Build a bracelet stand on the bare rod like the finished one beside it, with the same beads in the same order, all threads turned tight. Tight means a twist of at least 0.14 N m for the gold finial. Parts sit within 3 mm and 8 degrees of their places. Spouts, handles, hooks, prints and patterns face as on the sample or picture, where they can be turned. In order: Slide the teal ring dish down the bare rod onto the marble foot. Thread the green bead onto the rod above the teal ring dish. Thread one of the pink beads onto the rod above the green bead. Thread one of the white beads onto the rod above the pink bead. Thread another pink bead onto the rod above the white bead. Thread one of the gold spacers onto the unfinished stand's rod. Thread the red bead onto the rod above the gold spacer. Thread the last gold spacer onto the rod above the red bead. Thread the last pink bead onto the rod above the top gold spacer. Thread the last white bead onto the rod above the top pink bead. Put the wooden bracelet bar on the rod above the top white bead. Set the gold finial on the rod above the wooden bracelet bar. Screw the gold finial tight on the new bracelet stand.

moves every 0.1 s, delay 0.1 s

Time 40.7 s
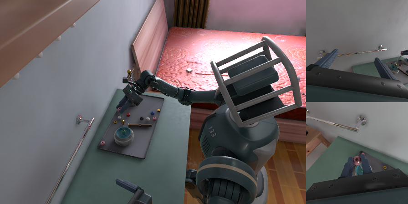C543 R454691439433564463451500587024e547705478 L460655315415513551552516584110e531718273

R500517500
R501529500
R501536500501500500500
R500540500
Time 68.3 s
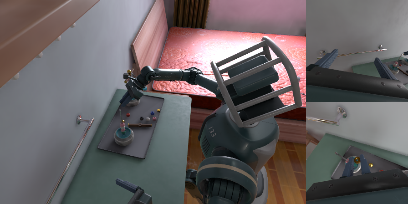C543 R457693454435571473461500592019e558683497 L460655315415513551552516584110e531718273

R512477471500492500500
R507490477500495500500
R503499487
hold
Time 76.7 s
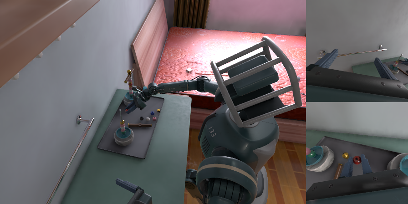C543 R457734482424562478473500596024e574698498 L460655315415513551552516584110e531718273

R502455469500494500500
R502456469500494500500e491484504
R501456469500494500500
R501456468500494500500
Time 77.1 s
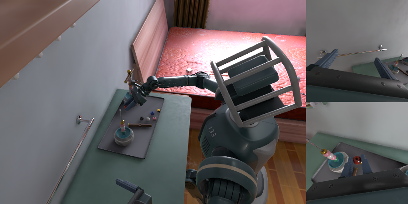C543 R458715470426562472465500594024e572692500 L460655315415513551552516584110e531718273

R501456468500494500500
R502456469500494500500
R501456469500494500500
R501458469500494500500
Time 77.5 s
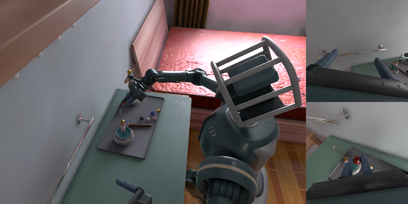C543 R458697456429562466457500590024e566686500 L460655315415513551552516584110e531718273

R498468469500495500500
R494481472500497500500
R491494476
R491501481
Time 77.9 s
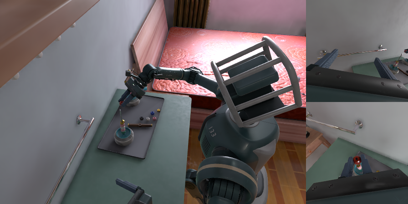C543 R456685444431562462452500588024e556682497 L460655315415513551552516584110e531718273

R495503488
hold
hold
hold
hold
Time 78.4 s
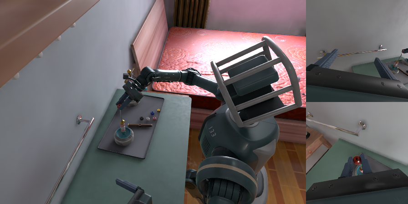C543 R454686440431562462452500588024e553682494 L460655315415513551552516584110e531718273

R500502501
R500503501
R500505501
R500505500
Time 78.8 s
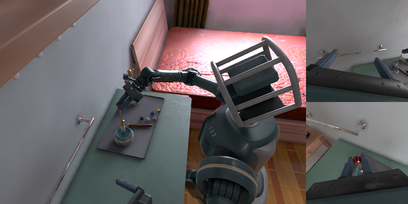C543 R454686440431562462452500588024e553682494 L460655315415513551552516584110e531718273

R500505500
R500505500
R500505500
R500505500
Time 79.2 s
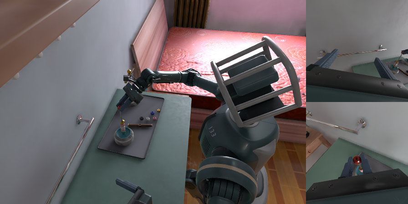C543 R454689440431562462452500588024e553683495 L460655315415513551552516584110e531718273

R500505500
R500505500499499500500
R500503500
R500501500500500500500
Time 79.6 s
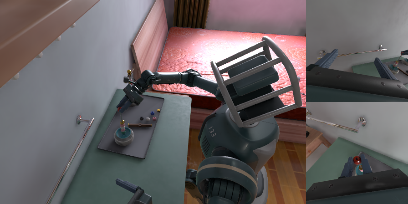C543 R454691440431562461451501587024e554684494 L460655315415513551552516584110e531718273

hold
hold
R500507500
R500516500
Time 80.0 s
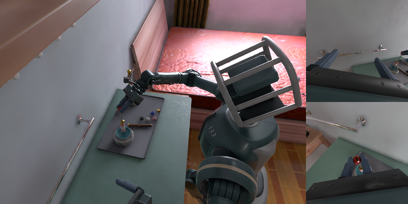C543 R454691440431562462452500587024e554684495 L460655315415513551552516584110e531718273

R500528500
R500535500
R500534500
R500528500
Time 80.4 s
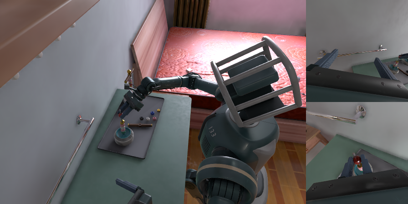C543 R454703440431562462451500587024e556689494 L460655315415513551552516584110e531718273

R500520500
R500513500500500500516
R500506500
R500502500
